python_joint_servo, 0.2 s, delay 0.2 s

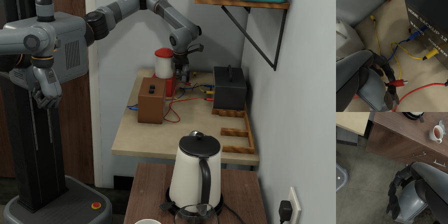R joints 65 107 -46 124 -73 97 -152, 340 -270 215, -54 -20 -82, 82 6 -56, 0, tips 17 39 107, 24 50 108, 6 44 69, -13 41 61. L joints 92 108 -102 112 -90 84 -38, 435 405 81, 27 -29 -92, 47 -80 38, 0, tips 18 -34 107, 25 -55 109, 6 -45 63, -14 -43 57. Torso joints 578. Base. Camera 1291 -930 798, -51 72 -48, 80 59 5
right.servo_j([1.137, 1.864, -0.795, 2.165, -1.269, 1.698, -2.646])
right.gripper.move(0.000)
right.move_thumb(0.017, 0.039, 0.107)
right.move_index(0.024, 0.050, 0.108)
right.move_middle(0.006, 0.044, 0.069)
right.move_ring(-0.013, 0.041, 0.061)
left.servo_j([1.610, 1.890, -1.781, 1.948, -1.568, 1.461, -0.655])
left.gripper.move(0.000)
left.move_thumb(0.018, -0.034, 0.107)
left.move_index(0.025, -0.055, 0.109)
left.move_middle(0.006, -0.045, 0.063)
left.move_ring(-0.014, -0.043, 0.057)
torso.move(0.578)
base.move(0.000, 0.000, 0.000)

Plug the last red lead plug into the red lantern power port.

right.servo_j([1.139, 1.850, -0.794, 2.161, -1.275, 1.703, -2.641])
right.move_thumb(0.017, 0.041, 0.106)
right.move_index(0.024, 0.049, 0.107)
right.move_ring(-0.013, 0.041, 0.062)
left.servo_j([1.655, 1.789, -1.806, 1.915, -1.561, 1.456, -0.640])
left.move_thumb(0.022, -0.051, 0.098)
left.move_index(0.024, -0.038, 0.096)
left.move_ring(-0.013, -0.043, 0.057)
base.move(0.000, 0.000, 0.057)
